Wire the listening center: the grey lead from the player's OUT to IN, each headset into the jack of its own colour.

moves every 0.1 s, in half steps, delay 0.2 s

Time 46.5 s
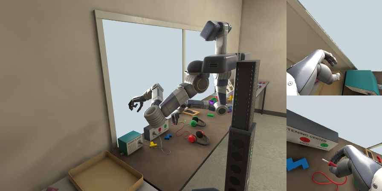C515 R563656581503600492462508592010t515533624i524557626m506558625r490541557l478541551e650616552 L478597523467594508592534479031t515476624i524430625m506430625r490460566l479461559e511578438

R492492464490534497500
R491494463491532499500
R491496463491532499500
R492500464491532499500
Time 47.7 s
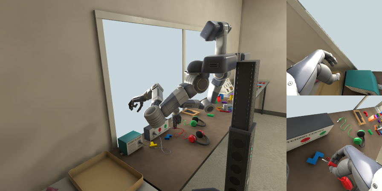C515 R557655557490596473535529589010t515533624i524557626m506558625r490542556l478542551e628612561 L478597524467594508592534479031t515476624i524430625m506430625r490460566l479461559e511578438

R499508481494518502500
R499504487496510502500
hold
hold
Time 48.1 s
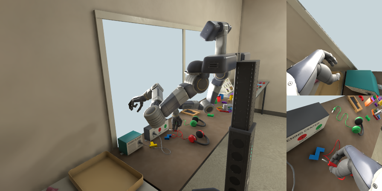C515 R555657550482594471551534579010t515533624i524557626m506558625r490542556l478542551e626612558 L478597524467594508592534479031t515476624i524430625m506430625r490460566l479461559e511578438

hold
hold
R490508513500506500500i498490496m500493497r499501500
R477520529500512500500
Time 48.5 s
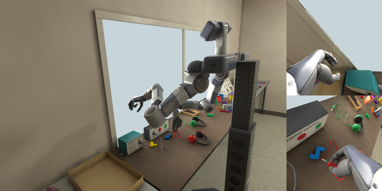C515 R555657550481594471552534578010t515533624i524557626m506558625r490542556l478542551e626612558 L478597524467594508592534479031t515476624i524430625m506430625r490460566l479461559e511578438

R464528545500518500500
R453532556500520500500e454476525
R451530559500518500500e446470526
R453524556500516500500
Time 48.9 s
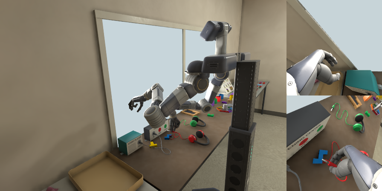C515 R550661555479594473558534574010t515533624i523557626m506558625r490543556l478542551e621610560 L478597524467594508592534479031t515476624i524430625m506430625r490460566l479461559e511578438

R465514540
R477504524501504502500
R487500516
R490498513
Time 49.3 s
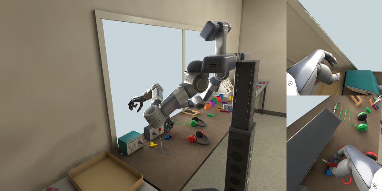C515 R538667567477594475567534566010t515533624i523557626m506558625r490543556l478542551e609604564 L478597524467594508592534479031t515476624i524430625m506430625r490460566l479461559e511578438

R492498512
R490498513
hold
hold
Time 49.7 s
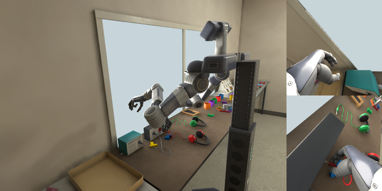C515 R535667570476594475567534566010t515533624i523557626m506558625r490543556l478542551e606602565 L478597524467594508592534479031t515476624i524430625m506430625r490460566l479461559e511578438

hold
hold
hold
R503500501
hold
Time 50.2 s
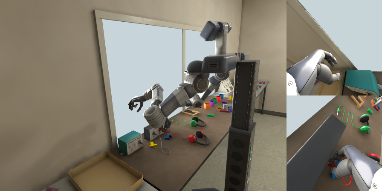C515 R535667571476594475567534566010t514533624i523557625m506558625r490543556l478542551e606602565 L478597524467594508592534479031t515476624i524430625m506430625r490460566l479461559e511578438

R503500501
hold
hold
R498498505
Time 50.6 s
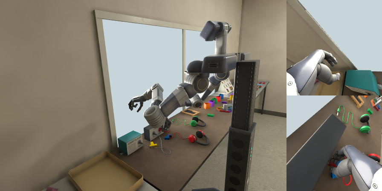C515 R534667571476594475567534566010t514533624i523556625m506558625r490543556l478542551e606602565 L478597524467594508592534479031t515476624i524430625m506430625r490460566l479461559e511578438

R492498512
R490498513
R490498513
hold
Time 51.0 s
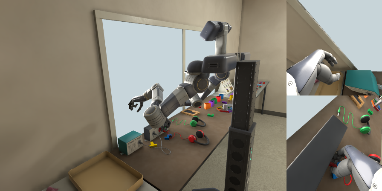C515 R533667572477594475567534566010t513533624i523556625m506558625r490543556l478542551e605601565 L478597524467594508592534479031t515476624i524430625m506430625r490460566l479461559e511578438

Rt507518494
hold
hold
R496494506t509518494
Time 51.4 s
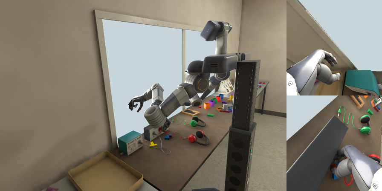C515 R533667573477594475567534566009t511533624i523556625m506558625r490543556l478542551e604600565 L478597523467594508592534479031t515476624i524430625m506430625r490460566l479461559e511578438

R496492506
R493494503
R492498501
R494502502
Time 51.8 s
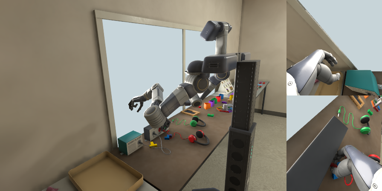C515 R533667573477594475567534566009t512533624i523556625m506558625r490543556l478542551e604600565 L478597524467594508592534479031t515476624i524430625m506430625r490460566l479461559e511578438

R498504505
R502504506
R506502509t508519494
R506498509
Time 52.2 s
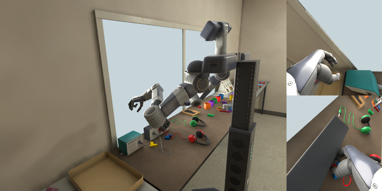C515 R532667573476594475567534566010t513532624i523556625m506558625r490543556l478542551e603600565 L478597523467594508592534479031t515476624i524430625m506430625r490460566l479461559e511578438

R505496507
R502496506
R499498503
Rt509520494
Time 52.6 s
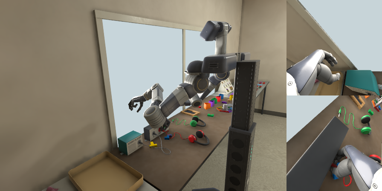C515 R532667573476594475567534566010t513532624i523556625m506557625r490543556l478542551e604600566 L478597523467594508592534479031t515476624i524430625m506430625r490460566l479461559e511578438

hold
hold
R503498501t505510497i499495498m500497498
R503500501t499500500i500499500m500499500
Rt500498500i500501500m500501500
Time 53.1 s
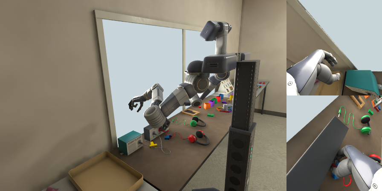C515 R532667573476594475567534566010t513532625i523556625m506557625r490543556l478542551e604600565 L478597524467594508592534479031t515476624i524430625m506430625r490460566l479461559e511578438

R506500498t500498500i500503500m500503500
R512500487t501497500i500504500m500505500
R517500478t501497499i500507500m500506500r500499502l500499501
R515500483501502502500t501499500r501497503l501497503
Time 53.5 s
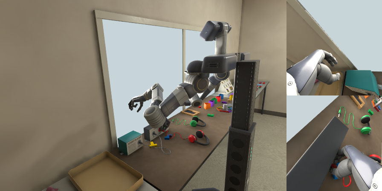C515 R533667573476594475567534566015t513529625i523558625m506560625r490543556l478542551e605601565 L478597524467594508592534479031t515476624i524430625m506430625r490460566l479461559e511578438

Rt501501500r500498506l500499504
R504500498500500500500r500499504l500499503
Rl501499505
Rt501501500r500500502
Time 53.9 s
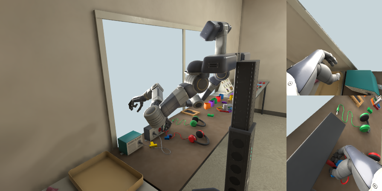C515 R535667570475594476567534566022t514528625i523564625m506565625r490540561l478540554e607602564 L478597524467594508592534479031t515476624i524430625m506430625r490460566l479461559e511578438

Rr500500502l501500504
Rt501506500i500495500m500495500r500500504
hold
Rt500506500i500495500m500495500
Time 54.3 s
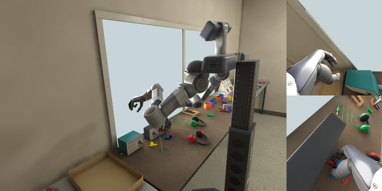C515 R535667570476594476567534566021t515529625i523564625m506565625r490540563l479539558e607602564 L478597524467594508592534479031t515476624i524430625m506430625r490460566l479461559e511578438

Rt500500499i500495500m500495500
Ri500497500m500495500
Ri500500499m500495500
Rm500495500
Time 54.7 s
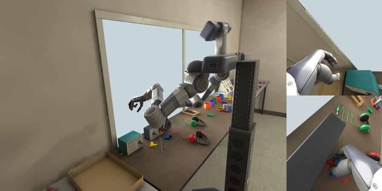C515 R535667570476594476567534566011t515533625i524559626m506558625r490540566l479539560e607602564 L478597524467594508592534479031t515476624i524430625m506430625r490460566l479461559e511578438

Ri500498500m500499500
Rt502518494i499490497m499493495r500500499l500500499
Rt504535485i497482493m498485491r500500497l500500497
Rt506544475i495477489m498479487
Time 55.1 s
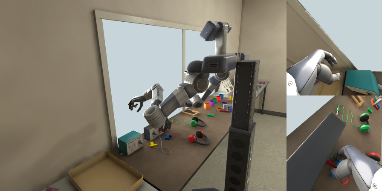C515 R535667570476594476567534566011t515531624i524559625m506554626r490540566l479539560e607602564 L478597524467594508592534479031t515476624i524430625m506430625r490460566l479461559e511578438

Rr500500497l501500497
Rt506543475i494477489r500500497
Rm497479487l501501498
R498498505t506543475i493476489r500500497l500500498
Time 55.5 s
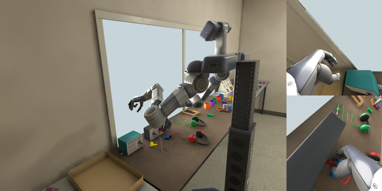C515 R535668570476594476567534566004t516535623i525556625m507553624r490540563l479539557e607602564 L478597524467594508592534479031t515476624i524430625m506430625r490460566l479461559e511578438

R488498513
R481496516t507544474i493475488m498478486r500501497l500500498
R477492518
R479488522
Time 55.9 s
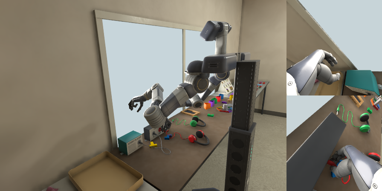C515 R534668570476594476567534566004t514535623i525555626m506553625r490540560l479540554e605601564 L478597523467594508592534479031t515476624i524430625m506430625r490460566l479461559e511578438

R480484525t510542475i493474487m498478486r500501498l500501498
R479484528
R479488532
R476490536m498478485r499502499l500501499
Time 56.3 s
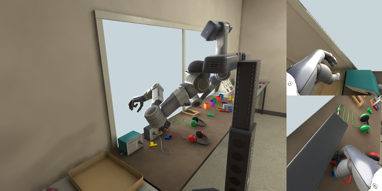C515 R533668571478594474568534565001t511537622i524555626m506551625r490541557l478541552e602599564 L479597523467594508592534479031t515476624i524430625m506430625r490460566l479461559e511578438

R471492535
R470490534
R477486529
R483484526
